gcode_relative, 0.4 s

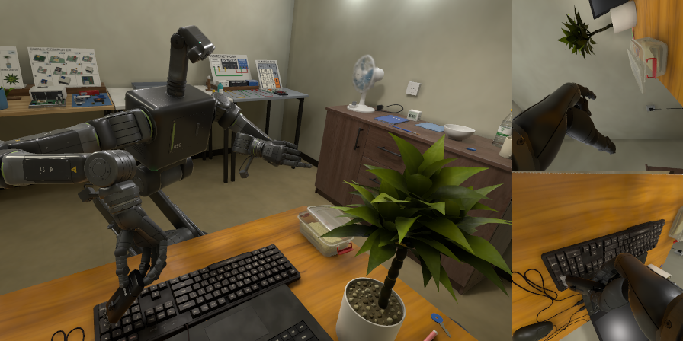R 481 -483 101, 49 -66 -57, 19 72 -66, 12, tips 16 32 124, 21 60 126, 4 60 125, -12 59 121, -27 56 110. L 554 102 165, 78 57 -24, -62 70 -35, 66, tips 15 8 124, 16 -102 125, 6 -43 74, -10 -40 66, -21 -39 60. Base. Camera 871 -685 535, -48 76 -43, 83 56 6

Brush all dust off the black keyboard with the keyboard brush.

T1 G91 G1 X-14.8 Y-21.4 Z-0.9 A-0.1 B0.3 C0.2 S0.0
